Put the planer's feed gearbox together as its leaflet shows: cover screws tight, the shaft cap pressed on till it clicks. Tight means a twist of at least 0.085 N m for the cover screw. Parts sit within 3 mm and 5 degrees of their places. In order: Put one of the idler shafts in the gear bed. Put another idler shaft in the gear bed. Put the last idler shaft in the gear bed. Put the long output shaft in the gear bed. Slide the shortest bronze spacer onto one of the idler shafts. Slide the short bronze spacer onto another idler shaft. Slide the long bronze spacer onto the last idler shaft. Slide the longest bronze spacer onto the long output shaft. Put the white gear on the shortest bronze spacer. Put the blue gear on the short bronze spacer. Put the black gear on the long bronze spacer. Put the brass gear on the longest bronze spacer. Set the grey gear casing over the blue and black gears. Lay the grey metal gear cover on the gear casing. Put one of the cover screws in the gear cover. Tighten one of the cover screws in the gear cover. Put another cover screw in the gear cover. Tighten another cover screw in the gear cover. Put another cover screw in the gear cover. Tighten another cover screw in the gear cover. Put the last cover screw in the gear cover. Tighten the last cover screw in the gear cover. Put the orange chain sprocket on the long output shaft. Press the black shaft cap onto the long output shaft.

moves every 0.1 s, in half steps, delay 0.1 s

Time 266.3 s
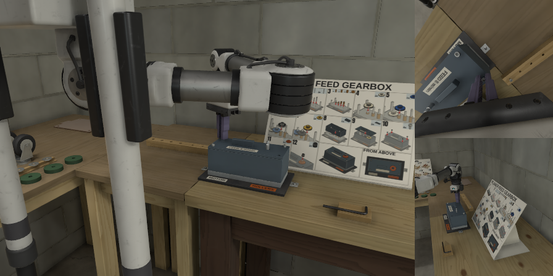C518 R513578484500600500452500588009e538527397

R501500502500610500500
R500500500500612500500e500498497
R500500500500612500500
R500500500498610501500e500500500
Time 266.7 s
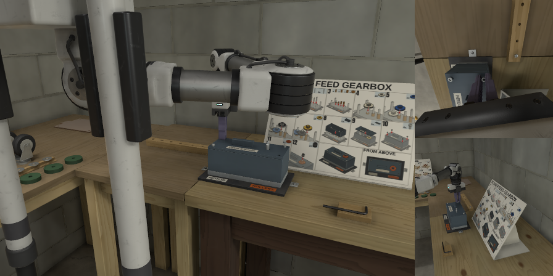C518 R513578484500600500533500594008e538527397

R500500500498602501515
R500500500500568500508
R500500500500524500500
R500500500500464500500e500496500
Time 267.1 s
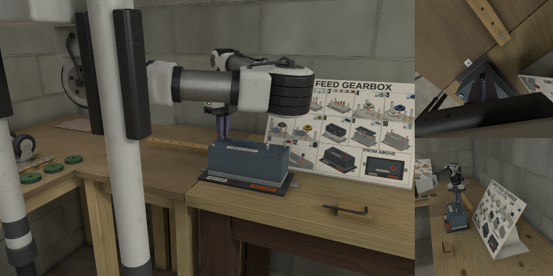C518 R513578484500600500581500559014e538527397

R500500500500414500500
R500500500502392499500e500496500
R500500500502390499500
R500500500500390500500
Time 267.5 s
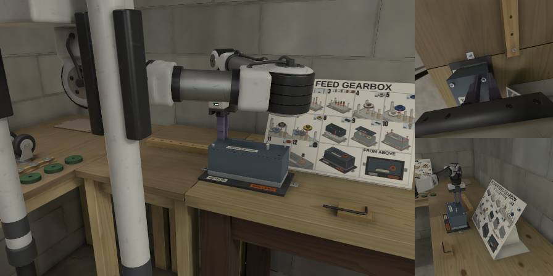C518 R513578484500600500532500595017e538527397

R500500500500390500500e500500503
R500500500500390500500
R500500500500390500500e500496500
R500500500500390500500
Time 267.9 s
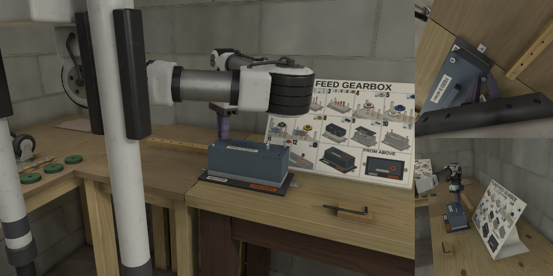C518 R513578484500600500452500588017e538527397

R500500500502390499500
R500502500502390499500e500500500
R500500500500390500500
R500498500500390500500e502494499
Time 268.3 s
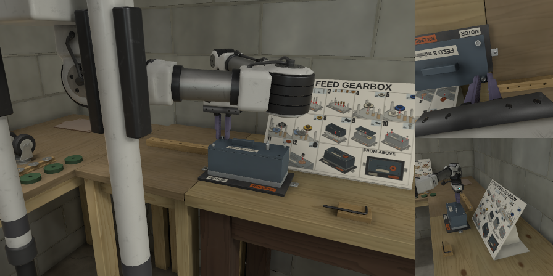C518 R513578484500600500403500525017e537527397

R500498500500390500500
R500500500500390500500e500502500
R501500502503390500500
R500502500502390499500e500496497
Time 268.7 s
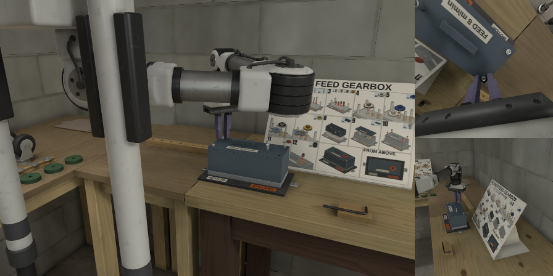C518 R513577484500600500416500445017e538527397

R499502498500390500500
R500498500500390500500e500500503
R501498502502392499500
R500500500502390499500e500496500
